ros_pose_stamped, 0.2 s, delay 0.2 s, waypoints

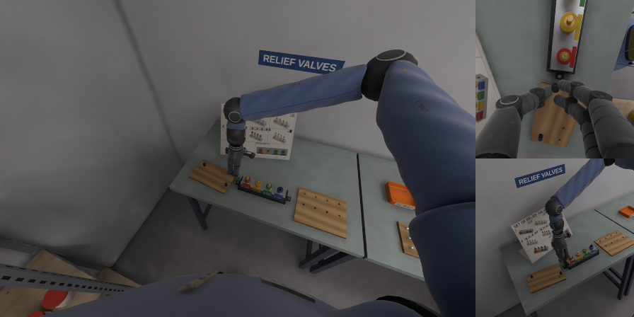R 653 77 97, 2 1 -100, -98 19 -2, 5, tips 0 -15 177, 15 15 178, -15 9 177. Base. Camera 135 6 823, 63 8 -77, 12 -99 0
pose: {position: {x: 0.6534, y: 0.0767, z: 0.0972}, orientation: {x: -0.635, y: 0.772, z: -0.003, w: 0.009}}
gripper: {position: 0.0049}
thumb: {thumb_x: 0.0000, thumb_y: -0.0155, thumb_z: 0.1766}
index: {index_x: 0.0152, index_y: 0.0150, index_z: 0.1784}
middle: {middle_x: -0.0152, middle_y: 0.0087, middle_z: 0.1772}
base: {forward: 0.0000, left: 0.0000, turn_left: 0.000}

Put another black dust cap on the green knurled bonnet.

pose: {position: {x: 0.6190, y: -0.0288, z: 0.1256}, orientation: {x: -0.638, y: 0.770, z: -0.001, w: 0.003}}
gripper: {position: 0.0015}
thumb: {thumb_x: 0.0000, thumb_y: -0.0133, thumb_z: 0.1759}
index: {index_x: 0.0152, index_y: 0.0114, index_z: 0.1773}
middle: {middle_x: -0.0152, middle_y: 0.0088, middle_z: 0.1771}
base: {forward: -0.0001, left: -0.0001, turn_left: 0.000}
